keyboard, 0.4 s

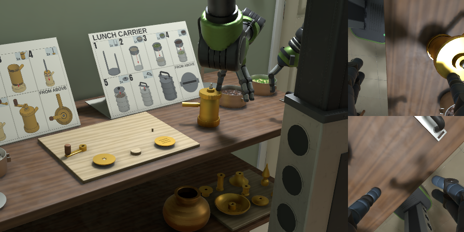R 415 596 1634, 0 100 -1, 99 0 -13, 79, tips 0 -49 146, 12 48 147, -12 48 146. L 211 564 1509, 7 99 -9, -56 11 82, 126, tips 0 75 145, 12 -74 147, -12 -74 147. Base. Camera 700, 1 40 92, 100 -4 0

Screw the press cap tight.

L> a15 r42 w13 i1 q12 j2 x27 thumb 0 -11 -3 index 0 18 0 middle 0 17 -1
